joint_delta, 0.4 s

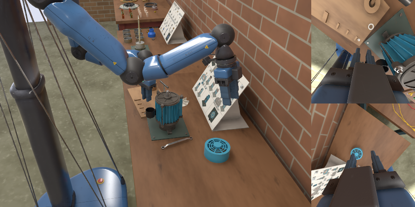R joints 8 36 83 -10 -107 36, 652 -334 366, 17 -19 -97, -74 -67 0, 46. L joints -19 -3 96 0 -93 55, 397 106 125, -1 1 -100, 59 -81 -1, 20. Torso joints 829. Base. Camera 284 -1138 906, 11 83 -55, 99 -14 -2

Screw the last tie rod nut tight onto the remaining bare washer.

R500500499500500500500 L511486433501584856500 B500500500
